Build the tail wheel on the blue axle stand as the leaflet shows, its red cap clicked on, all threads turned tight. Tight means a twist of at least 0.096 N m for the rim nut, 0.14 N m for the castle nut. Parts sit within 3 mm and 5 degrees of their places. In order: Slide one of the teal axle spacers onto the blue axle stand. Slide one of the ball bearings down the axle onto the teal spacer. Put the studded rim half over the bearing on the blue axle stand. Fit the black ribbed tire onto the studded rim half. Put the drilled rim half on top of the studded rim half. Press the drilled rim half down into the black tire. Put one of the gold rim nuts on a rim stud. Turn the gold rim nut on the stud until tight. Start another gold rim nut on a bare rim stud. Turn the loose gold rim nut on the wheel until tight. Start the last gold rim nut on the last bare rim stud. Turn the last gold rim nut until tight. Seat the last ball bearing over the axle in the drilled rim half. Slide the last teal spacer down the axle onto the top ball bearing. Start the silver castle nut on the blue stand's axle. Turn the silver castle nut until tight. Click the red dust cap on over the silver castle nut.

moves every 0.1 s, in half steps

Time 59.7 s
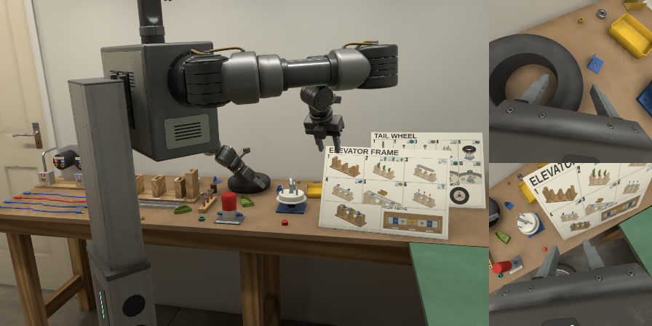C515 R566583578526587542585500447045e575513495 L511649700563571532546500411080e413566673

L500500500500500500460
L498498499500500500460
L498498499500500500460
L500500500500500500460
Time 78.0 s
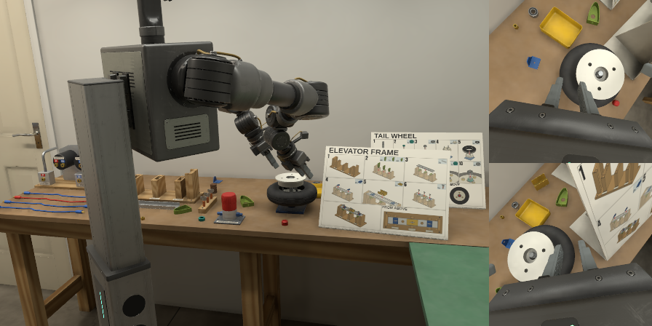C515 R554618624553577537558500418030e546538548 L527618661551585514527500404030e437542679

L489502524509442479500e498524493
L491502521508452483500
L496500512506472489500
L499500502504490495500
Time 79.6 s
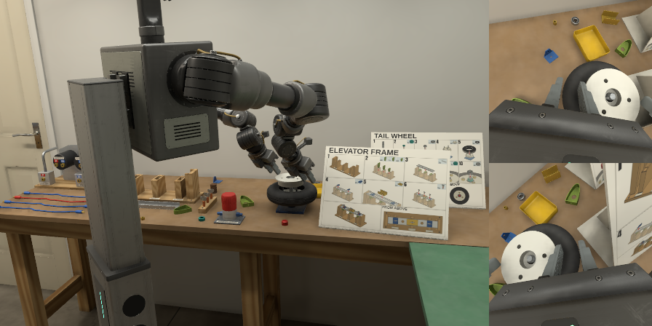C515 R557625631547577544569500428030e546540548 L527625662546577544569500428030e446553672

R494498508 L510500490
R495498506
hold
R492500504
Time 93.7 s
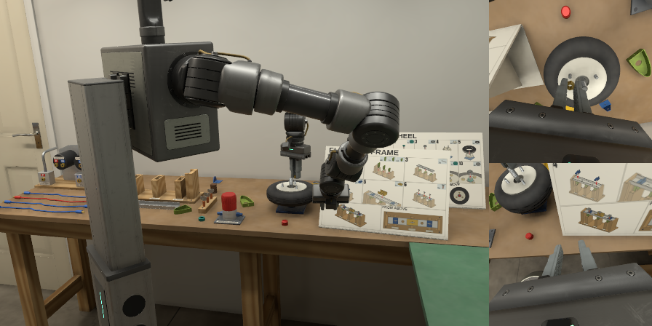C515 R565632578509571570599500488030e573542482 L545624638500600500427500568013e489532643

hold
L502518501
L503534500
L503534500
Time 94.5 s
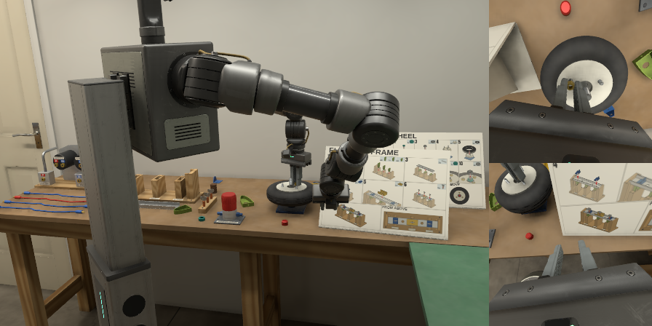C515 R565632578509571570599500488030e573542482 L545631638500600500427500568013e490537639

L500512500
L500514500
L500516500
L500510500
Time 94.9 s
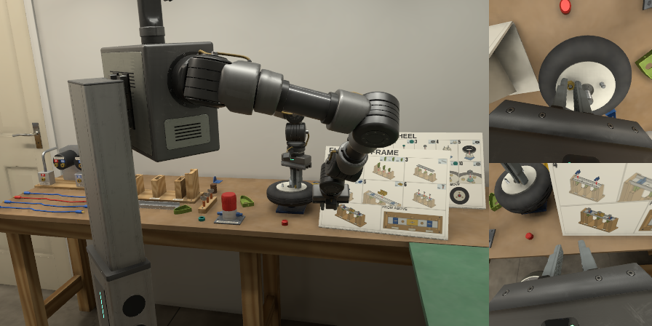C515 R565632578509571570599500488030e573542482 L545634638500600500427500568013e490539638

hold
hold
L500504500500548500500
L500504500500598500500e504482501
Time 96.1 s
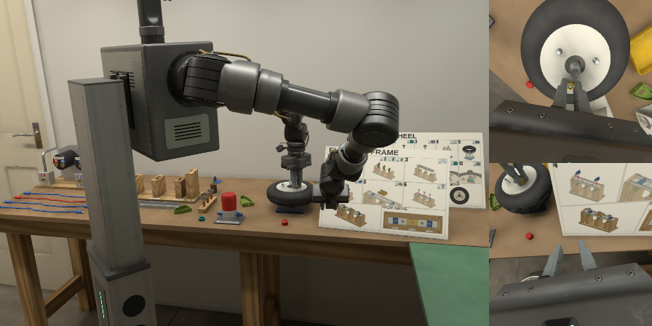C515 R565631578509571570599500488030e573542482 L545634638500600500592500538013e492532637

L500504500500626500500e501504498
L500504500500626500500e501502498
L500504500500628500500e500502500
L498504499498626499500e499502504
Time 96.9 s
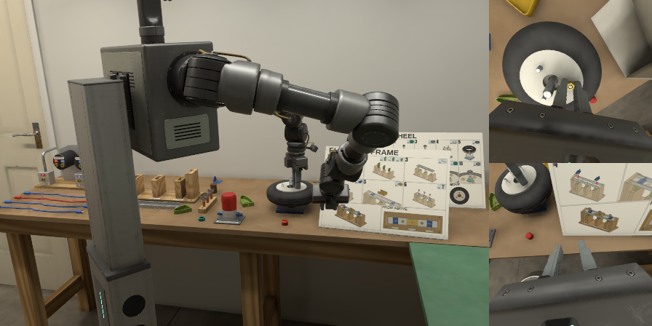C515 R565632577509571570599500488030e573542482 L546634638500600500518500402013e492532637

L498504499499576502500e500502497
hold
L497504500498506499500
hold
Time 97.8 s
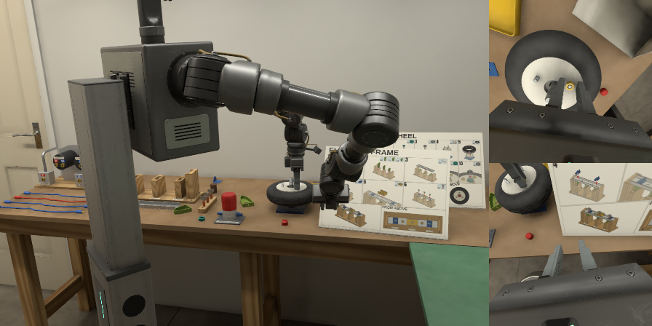C515 R565632578509571570599500488030e573542482 L546634637500600500494500400023e492532637

hold
L500500500500476500500
L500498500500434500500
L499500502500402500500
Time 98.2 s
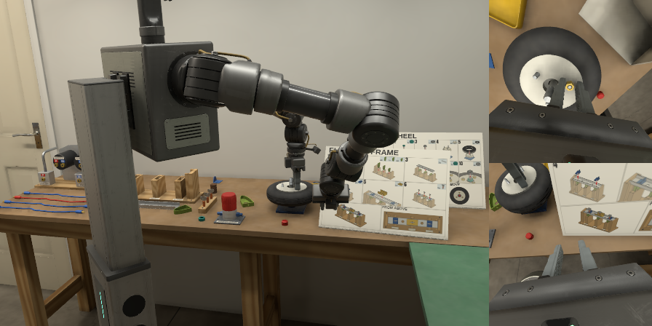C515 R565632578509571570599500488030e573542482 L546634637500600500515500401020e492533637

L499498502500392500500
L498500499500390500500
L500498500502390501500
L500500500502390501500
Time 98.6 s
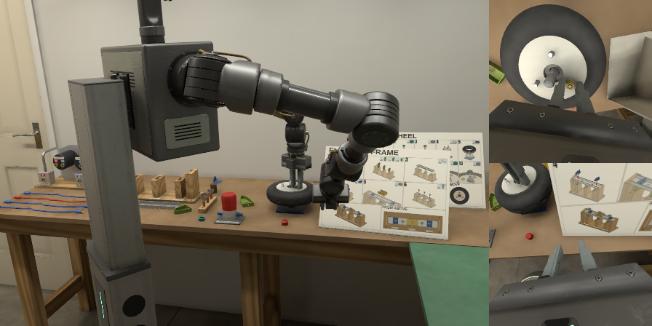C515 R565632578509571570599500488030e573542482 L545634638500600500580500440020e491538637

L500500500500390500500
L498500499500390500500
L499498502500388500500
L499500502500390500500
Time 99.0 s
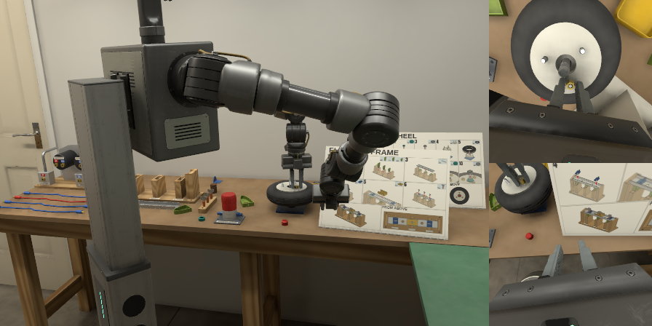C515 R565632578509571570599500488030e573542482 L546634638500600500599500514020e490542636

L499500502500390500500
L498500499500390500500
L500498500500390500500
L500498500500390500500
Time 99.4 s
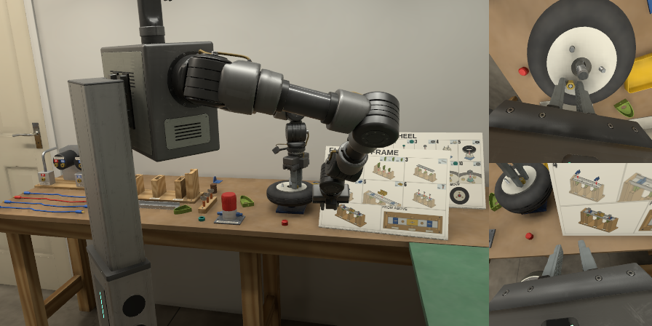C515 R565632578509571570599500488030e573542482 L545634638500600500560500580020e489545636

L498500499500390500500
L500500500500412500480
L499500502500454500500
L500498500
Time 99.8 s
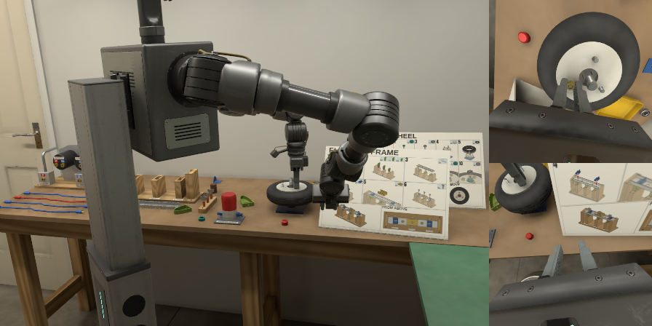C515 R565632578509571570599500488030e573542482 L545634638500600500505500600014e489547636

hold
L500498500500524500500
L500498500500566500500
L500498500500598500500
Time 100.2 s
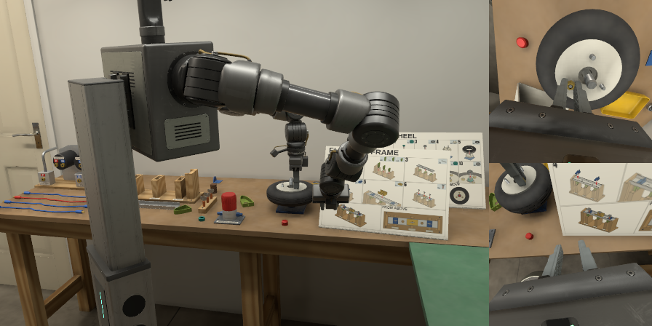C515 R565632578509571570599500488030e573542482 L545634638500600500525500597013e489546636

L500498500500610500500
L500498500500610500500
L500498500500610500500e506480502
L500498500500610500500
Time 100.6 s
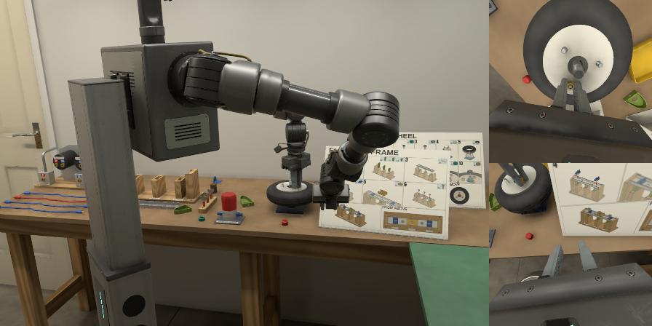C515 R565632578509571570599500488030e573542482 L545634638500600500586500552013e489544636

L500498500500610500500
L501498498500610500500
L501498498500612500500
L501498498500610500500
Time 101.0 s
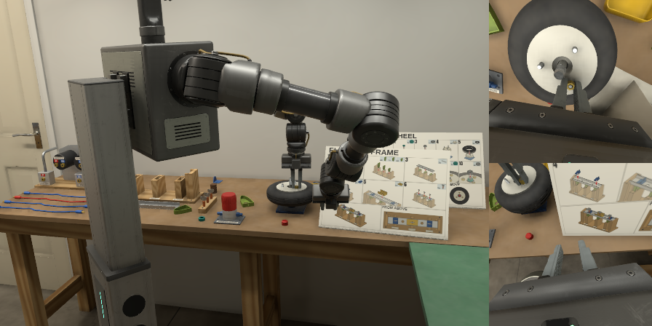C515 R565632578509571570599500488030e573542482 L545634638499600500597501476013e491540636

L501498498500610500500
L501498498498610499500
L501498498498610499500
L498498499500612500500
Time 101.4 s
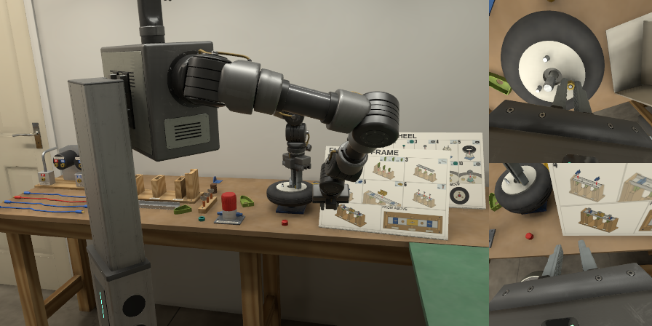C515 R565632578509571570599500488030e573542482 L546634638500600500552500414013e491536637

L498500499500610500500
L498498499500588500500
L500498500500544500500
L500498500500514500500
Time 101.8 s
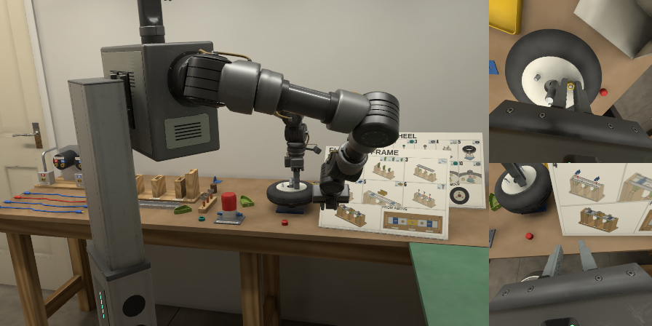C515 R565632578509571570599500488030e573542482 L545634638500600500495500400013e492533637

hold
hold
hold
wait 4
L500498500500500500510
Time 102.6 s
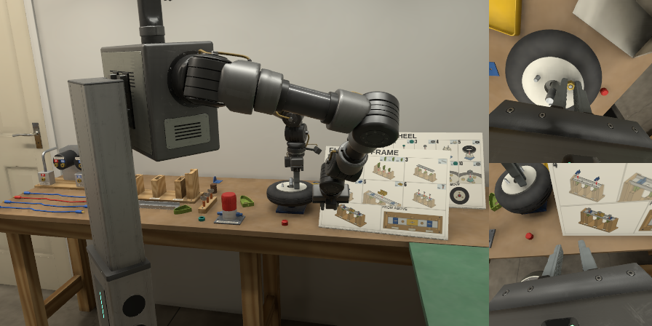C515 R565632578509571570599500488030e573542482 L545634638500600500495500400013e492533637

L500498500500500500507
hold
hold
L500500500500476500500
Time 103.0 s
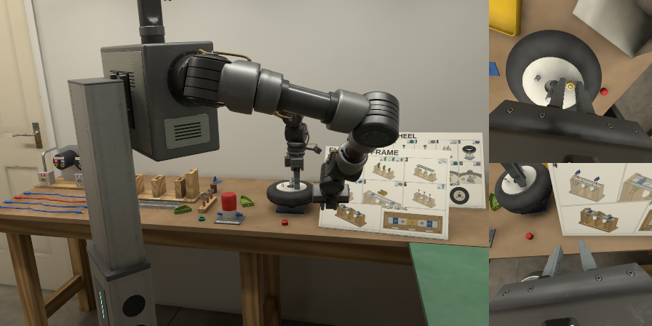C515 R565632578509571570599500488030e573542482 L546634638500600500496500400020e492533637

L500500500500434500500
L499500502500402500500
L497500500500392500500
L500498500500390500500
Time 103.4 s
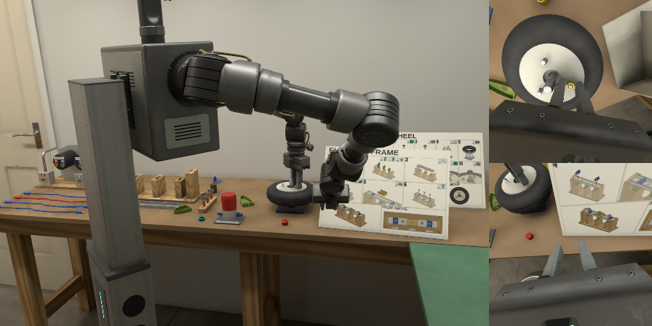C515 R565632578509571570599500488030e573542482 L546634638500600500559500419020e491536637

L500500500500390500500
L500500500500388500500
L498500499500390500500
L499500502500390500500
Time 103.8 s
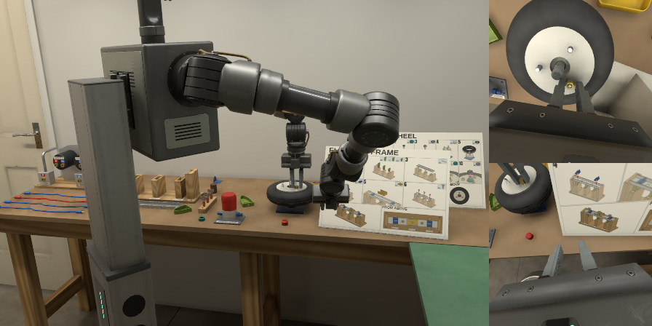C515 R565632578509571570599500488030e573542482 L546634638500600500599500485020e490541637

L499500502502390501500
L500500500502390501500
L500500497500390500500
L498500499500390500500
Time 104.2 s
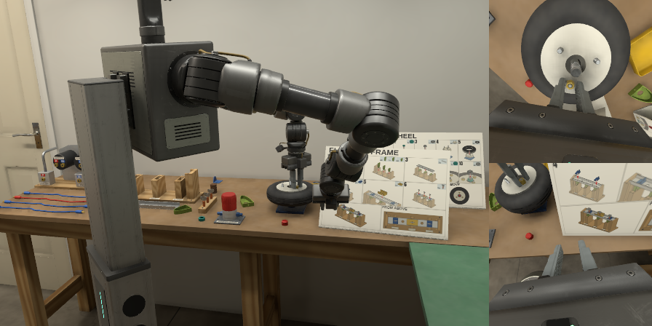C515 R565632577509571570599500488030e573542482 L546634638500600500581500559020e490544636

L499498502500390500500
L499500502500390500500
L500498500500390500500
L498500499500414500480
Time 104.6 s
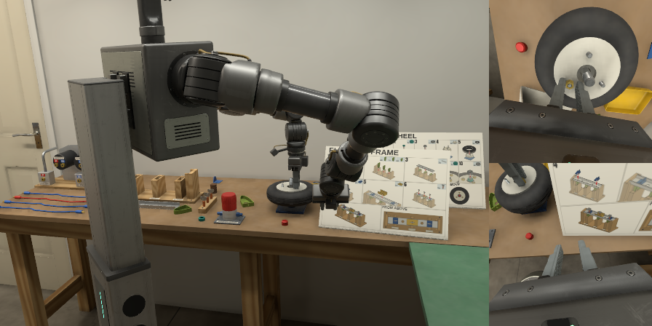C515 R565632578509571570599500488030e573542482 L545633638500600500517500599020e489546636

L498500499500454500500
hold
hold
hold
hold
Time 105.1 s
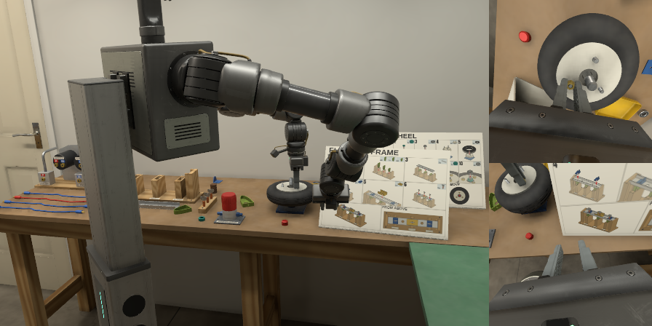C515 R565632578509571570599500488030e573542482 L545634638500600500505500600013e488547636

L502500501500524500500
L502500501500566500500e508482499
L502500501500598500500
L502500501500608500500
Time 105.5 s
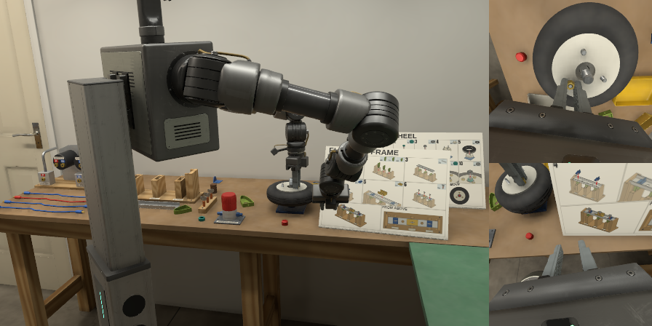C515 R565632577509571570599500488030e573542482 L545634638500600500551501586013e489545636

L502500501500612500500
L500500500500612500500
L500500500500612500500
L500500500500610500500
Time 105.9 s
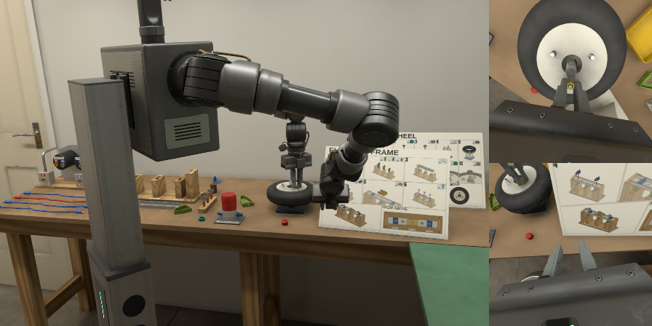C515 R565632578509571570599500488030e573542482 L545634638499600500597501524013e490542636

L500500500500610500500
L500500500500610500500
L500500500500610500500
L500500500500610500500
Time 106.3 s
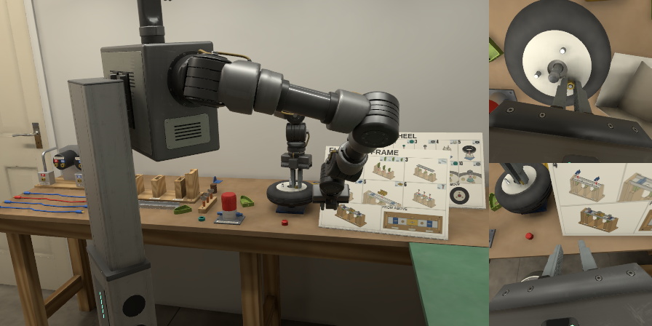C515 R565632578509571570599500488030e573542482 L546634638499600500586500448013e491539637

L500500500500610500500
L500500500500610500500
L500500500500610500500
L500500500500610500500
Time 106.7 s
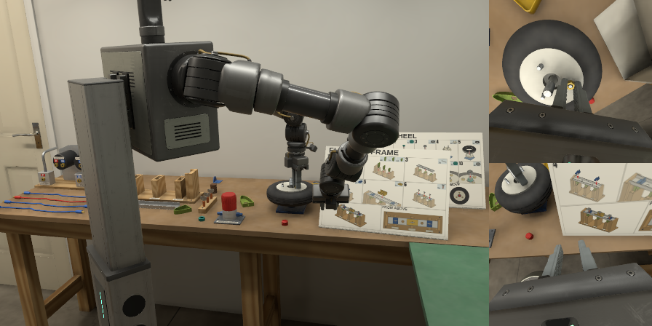C515 R565632577509571570599500488030e573542482 L546634638500600500524500403013e492535637

L500500500500586500500
L499500502500546500500
hold
hold
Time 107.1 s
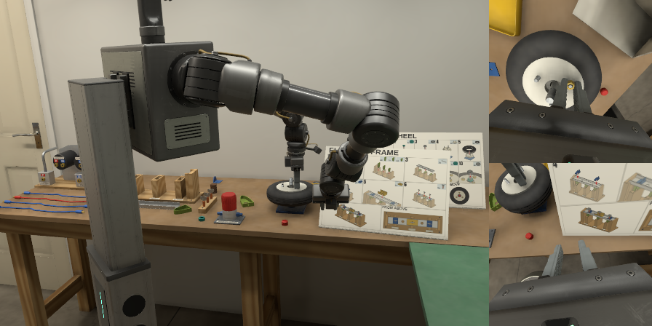C515 R565632577509571570599500488030e573542482 L546634638500600500494500400013e492533637

L499500502500500500510
L499500502500500500507
hold
hold
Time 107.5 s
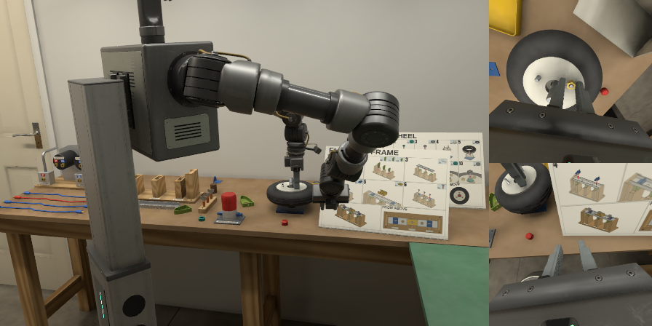C515 R565632578509571570599500488030e573542482 L545634638500600500494500400020e492533637

L501498498500492500500
L501498498500456500500
L500500500500416500500
L499500502500394500500
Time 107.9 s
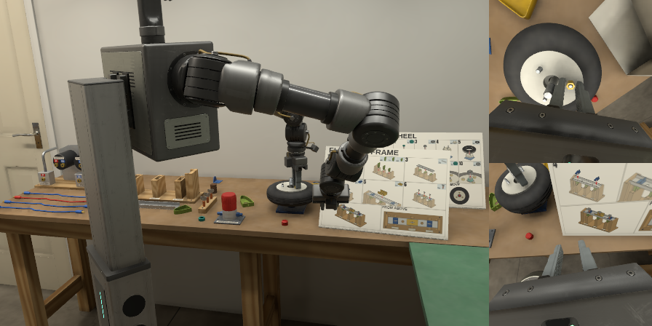C515 R565632577509571570599500488030e573542482 L546634638500600500533500406020e492534637

L498500499500390500500
L500500500500390500500
L500500500500390500500
L500500500502390501500
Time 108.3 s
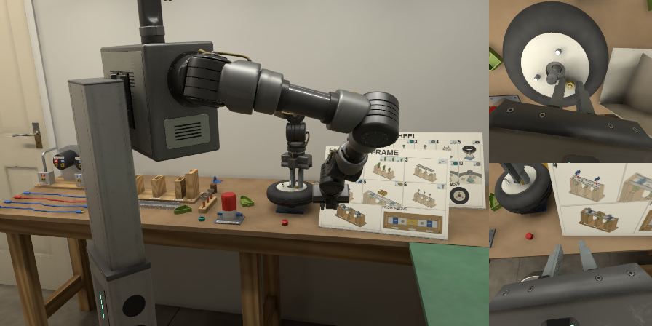C515 R565632578509571570599500488030e573542482 L546634638500600500590500456020e491539637

L497500500502390501500
L500500500500388500500
L499500502500390500500
L500500500500390500500
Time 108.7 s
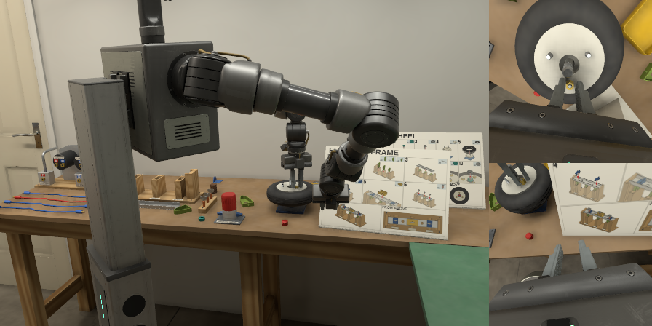C515 R565632578509571570599500488030e573542482 L546634638500600500594500533020e490542636

L498500499500390500500
L500498500500390500500
L500498500500390500500
L498500499502390501500
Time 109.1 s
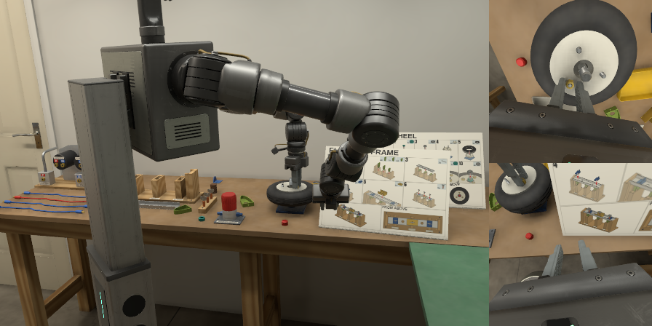C515 R565632578509571570599500488030e573542482 L546633638500600500543500590020e489545636

L497500500502396501480
L498500499500434500500
L500500500500474500500
hold
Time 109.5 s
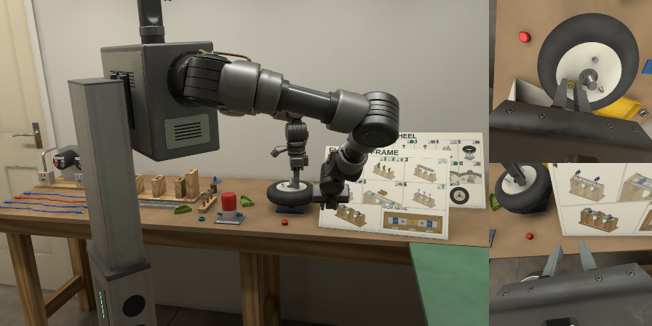C515 R565632578509571570599500488030e573542482 L545634638499600500505500600013e489547635

L502500501500506500500
L502500501500544500500
L502500501500584500500
L502500501500608500500
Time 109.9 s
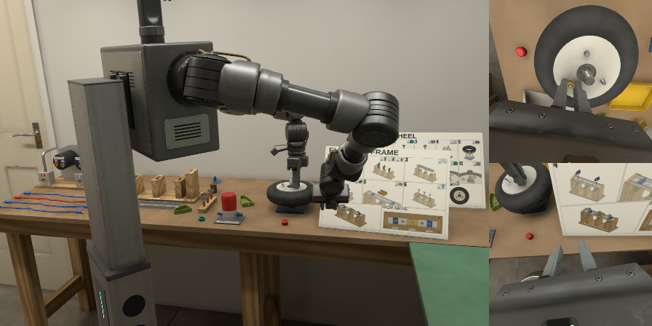C515 R565631577509571570599500488030e573542482 L545634638499600500542500591013e489546635

L502500501500612500500e501480506
L502500501500610500500
L502500501500612500500
L500500500500610500500
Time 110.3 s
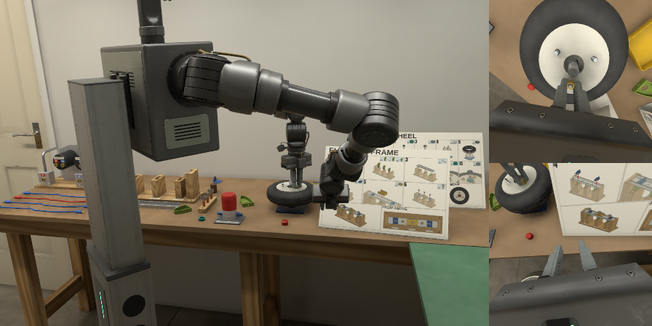C515 R565632577509571570599500488030e573542482 L546634638499600500594501534013e490543636

L500500500500612500500
L500500500500610500500
L500500500500610500500
L500500500500610500500
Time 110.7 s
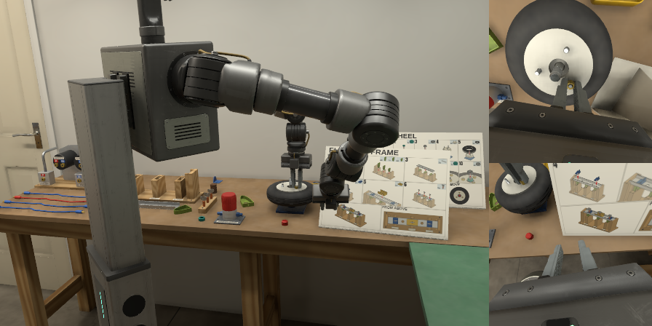C515 R565632578509571570599500488030e573542482 L546634638500600500591500458013e491540636

L500500500500610500500
L500500500500612500500
L500500500500612500500
L500500500500610500500
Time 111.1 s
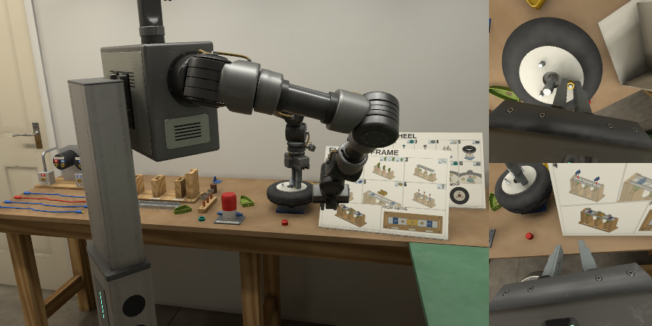C515 R565632577509571570599500488030e573542482 L546634638500600500533500406013e492536637

L500500500500602500500
L499500502500566500500
L499500502500528500500
hold
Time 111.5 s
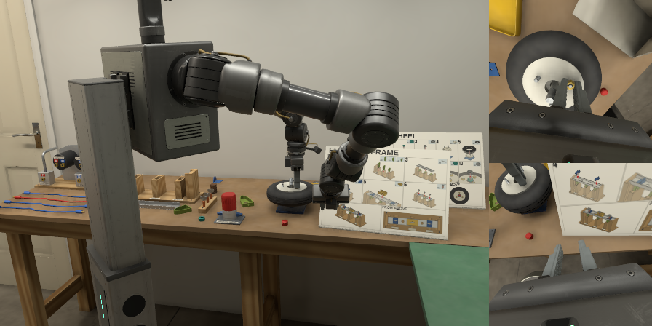C515 R565632577509571570599500488030e573542482 L546634638500600500494500400013e492533637

hold
L499500502500498500510
L499500502500498500507
hold
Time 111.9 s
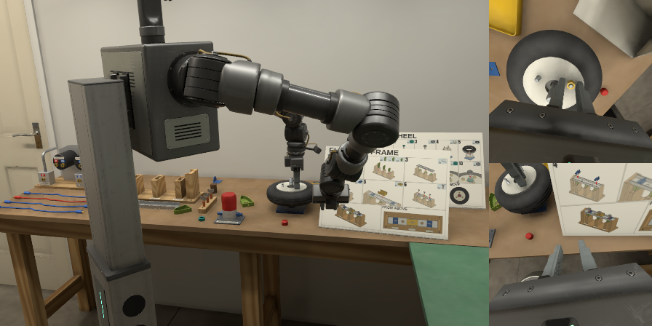C515 R565632578509571570599500488030e573542482 L546634638500600500495500400020e492533637

hold
L501500498500494500500
L501498498500456500500
L501498498500416500500
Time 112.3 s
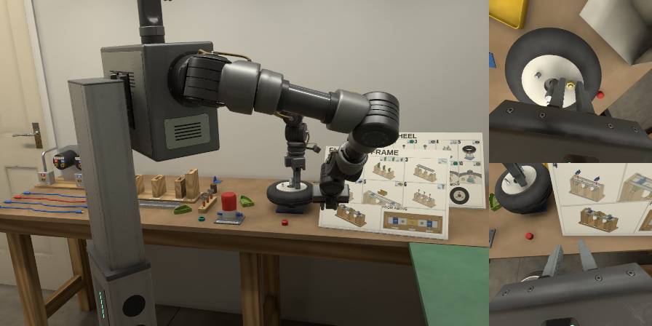C515 R565632578509571570599500488030e573542482 L546633638500600500515500401020e492534637

L499500502500394500500
L497502500500392500500
L499500502500392500500
L500500500500390500500
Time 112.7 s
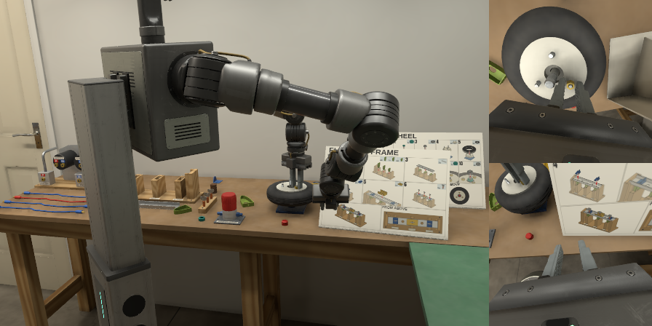C515 R565632578509571570599500488030e573542482 L546634638500600500580500440020e491538637

L500500500500388500500
L498500499502390501500
L499498502500390500500
L500500500500390500500
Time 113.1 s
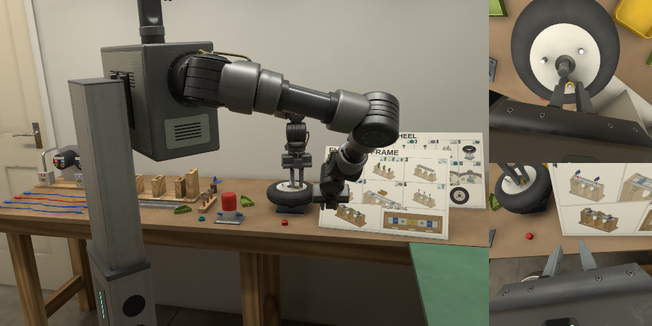C515 R565632578509571570599500488030e573542482 L546633638500600500599500514020e490542636

L499500502500390500500
L498500499500390500500
L500498500500390500500
L498500499500388500500
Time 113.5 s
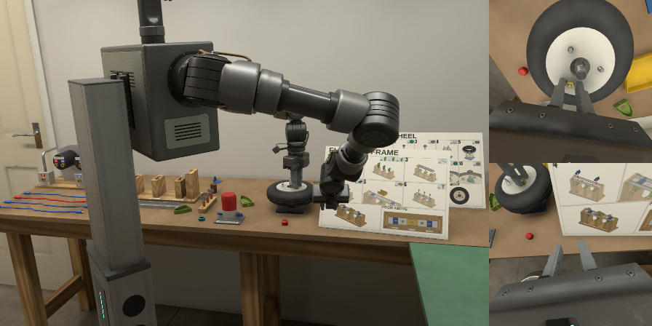C515 R565632578509571570599500488030e573542482 L546633638500600500560500580020e489545636

L498500499500390500500
L499500502500398500480
L500500500500432500500
hold
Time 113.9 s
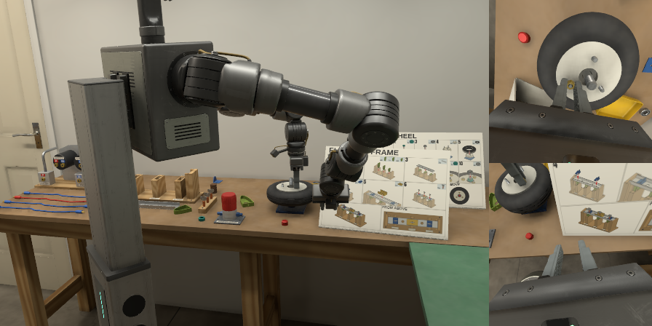C515 R565632578509571570599500488030e573542482 L545634638500600500505500600014e488547636

L502498501500496500500
L502498501500508500500
L502498501500544500500
L500500500500584500500
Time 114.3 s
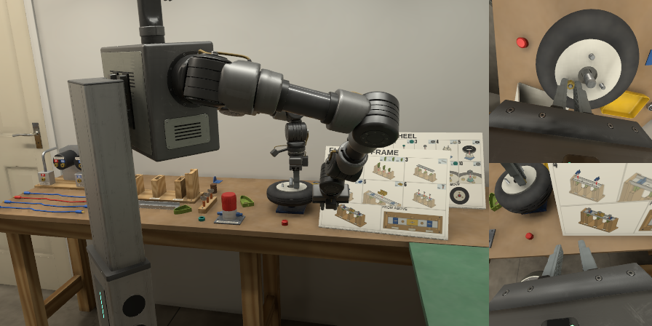C515 R565632578509571570599500488030e573542482 L545634638500600500525500597013e489547635

L500500500500606500500e505482504
L500500500500610500500
L500498500500610500500
L500498500500610500500
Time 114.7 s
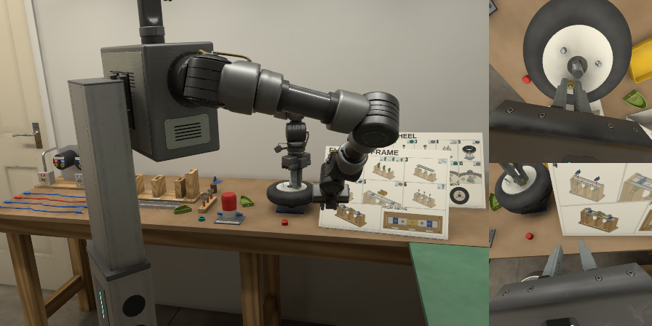C515 R565632578509571570599500488030e573542482 L546634638500600500586500551013e489544636

L500498500500610500500
L500498500500610500500
L500498500500610500500
L500498500500610500500
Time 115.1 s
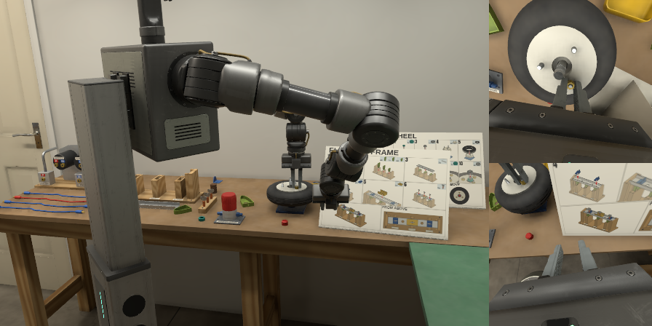C515 R565632578509571570599500488030e573542482 L546634638500600499597500476013e490541637

L500498500500612500500
L500500500501610498500
L500500500501610498500
L500500500500610500500
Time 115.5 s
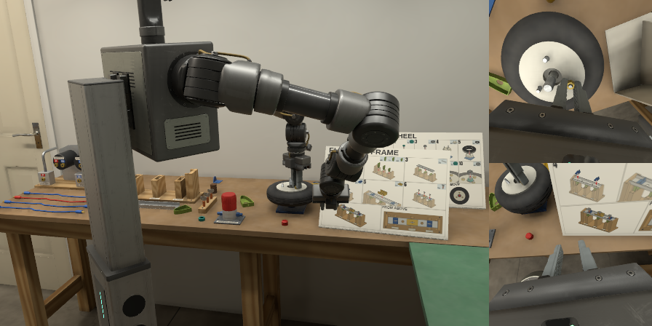C515 R565631578509571570599500488030e573542482 L546634638500600500552500414013e491537637

L500500500500610500500
L500500500500604500500
L499500502500568500500
hold
